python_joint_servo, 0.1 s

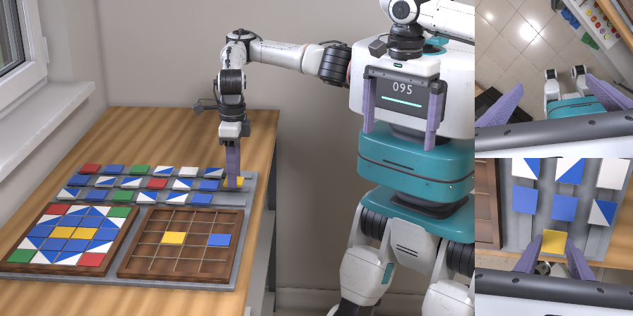R joints 114 88 -115 130 90 -88 98, 318 -364 53, 0 0 -100, -82 -57 0, 47. L joints 129 29 -86 113 -49 97 -92, 294 79 283, 0 0 -100, 0 -100 0, 128. Torso joints 350. Base. Camera 1394 681 787, -66 -63 -41, -68 73 -2
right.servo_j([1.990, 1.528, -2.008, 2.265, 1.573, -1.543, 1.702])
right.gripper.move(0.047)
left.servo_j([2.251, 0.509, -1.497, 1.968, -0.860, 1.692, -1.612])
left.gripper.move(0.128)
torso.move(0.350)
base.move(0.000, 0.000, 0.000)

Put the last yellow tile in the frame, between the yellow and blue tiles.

right.servo_j([2.062, 1.355, -2.078, 2.157, 1.644, -1.495, 1.732])
right.gripper.move(0.042)
left.servo_j([2.251, 0.510, -1.497, 1.969, -0.861, 1.691, -1.613])
